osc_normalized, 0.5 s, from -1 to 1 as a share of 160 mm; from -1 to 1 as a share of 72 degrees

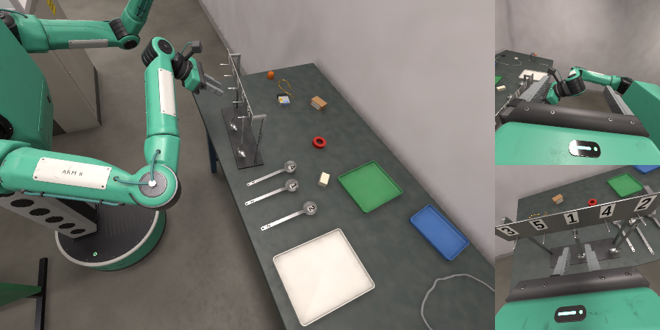R 682 -110 269, 77 -11 -63, -14 -99 0, 29. L 574 73 500, -20 -98 -7, -97 20 11, 110. Base. Camera 500 -713 773, 27 47 -84, 92 -38 8

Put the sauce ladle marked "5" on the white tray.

[0.130, -0.016, -0.017, 0.004, -0.005, 0.000, 0.53, 0.000, 0.000, 0.000, 0.000, 0.000, 0.000, -1.00, 0.000, 0.000, 0.000]
